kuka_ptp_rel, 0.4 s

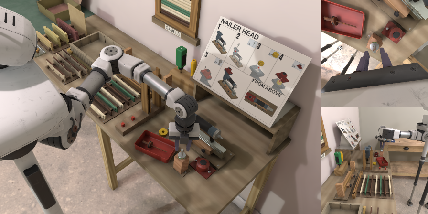R joints -33 96 91 118 85 86 46, 625 -188 147, -1 -1 -100, 76 -65 0, 32. Torso joints 675. Base. Camera 92 -714 1110, 44 55 -70, 78 -62 0

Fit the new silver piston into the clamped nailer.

PTP_REL {A1 0.17, A2 -1.52, A3 2.71, A4 0.04, A5 2.63, A6 -1.67, A7 -0.19}
